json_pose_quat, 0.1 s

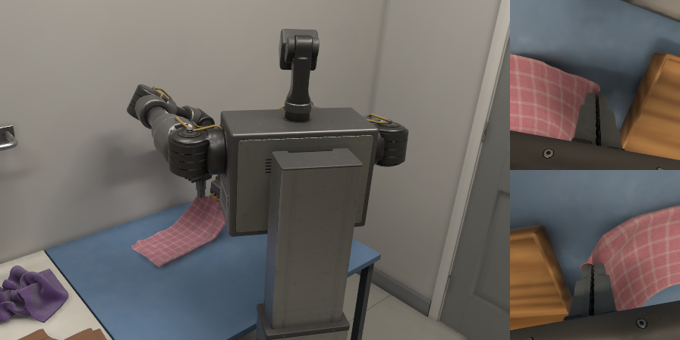R 466 109 904, 18 4 -98, -53 85 -6, 2. L 579 180 904, 7 -2 -100, 53 -85 5, 2. Base. Camera -1062 354 1755, 89 -20 -41, -21 -98 4
{"right": {"position": [0.466, 0.109, 0.904], "rotation": [0.094, -0.277, 0.956, -0.006], "gripper": 0.002}, "left": {"position": [0.579, 0.180, 0.904], "rotation": [0.019, 0.961, 0.274, 0.029], "gripper": 0.002}, "base": [0.000, 0.000, 0.000]}

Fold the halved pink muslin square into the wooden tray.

{"right": {"position": [0.469, 0.104, 0.911], "rotation": [0.103, -0.273, 0.957, -0.007]}, "left": {"position": [0.584, 0.175, 0.911], "rotation": [0.024, 0.961, 0.274, 0.038]}}
